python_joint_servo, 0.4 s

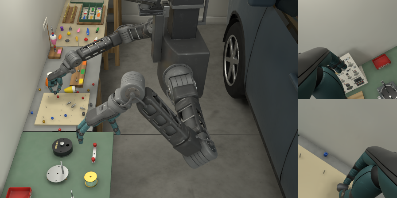R joints 35 51 -50 90 42 -43 40, 621 -294 80, 9 16 -98, 100 1 9, 2, tips 15 35 124, 16 61 125, 7 44 66, -10 41 59. L joints -10 84 60 105 89 -104 10, 382 529 552, 0 0 -100, -100 0 0, 96, tips 15 12 123, 21 -106 124, 4 -106 125, -13 -107 122. Torso joints 461. Base. Camera 375 1339 1389, -14 -75 -65, -99 15 4
right.servo_j([0.619, 0.897, -0.874, 1.577, 0.727, -0.757, 0.695])
right.gripper.move(0.002)
right.move_thumb(0.015, 0.035, 0.124)
right.move_index(0.016, 0.061, 0.125)
right.move_middle(0.007, 0.044, 0.066)
right.move_ring(-0.010, 0.041, 0.059)
left.servo_j([-0.173, 1.470, 1.048, 1.830, 1.562, -1.807, 0.176])
left.gripper.move(0.096)
left.move_thumb(0.015, 0.012, 0.123)
left.move_index(0.021, -0.106, 0.124)
left.move_middle(0.004, -0.106, 0.125)
left.move_ring(-0.013, -0.107, 0.122)
torso.move(0.461)
base.move(0.000, 0.000, 0.000)

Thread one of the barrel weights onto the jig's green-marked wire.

right.servo_j([0.503, 1.112, -0.852, 1.896, 0.409, -0.885, 0.833])
right.gripper.move(0.000)
right.move_thumb(0.016, 0.048, 0.120)
right.move_index(0.018, 0.049, 0.121)
right.move_middle(0.007, 0.045, 0.064)
right.move_ring(-0.010, 0.043, 0.056)
